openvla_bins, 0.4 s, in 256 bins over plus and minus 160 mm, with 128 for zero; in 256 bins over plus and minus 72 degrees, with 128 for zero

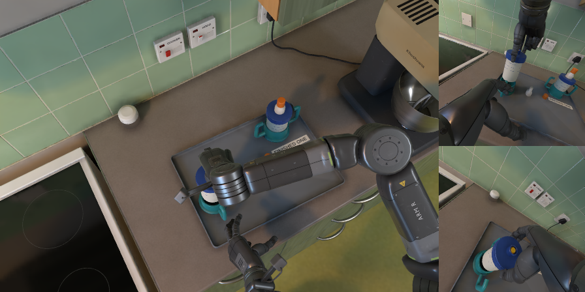R -18 80 1020, 4 44 90, -32 -84 43, 68, tips 14 7 125, 24 91 126, 6 89 126, -10 43 56, -22 41 51. L 94 218 1028, 41 -34 85, 87 44 -24, 90, tips 15 6 124, 24 -99 125, 7 -99 125, -10 -40 66, -22 -39 60. Base. Camera 1137, -3 -44 -90

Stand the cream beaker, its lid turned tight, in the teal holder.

128 131 133 127 127 127 139 128 128 128 128 128 128 128 128 128 128 128 128 128 128 128 128 128 128 128 128 128 237 128 128 128 128 128 128 128 128 128 128 128 128 128 128 128 128 128 128
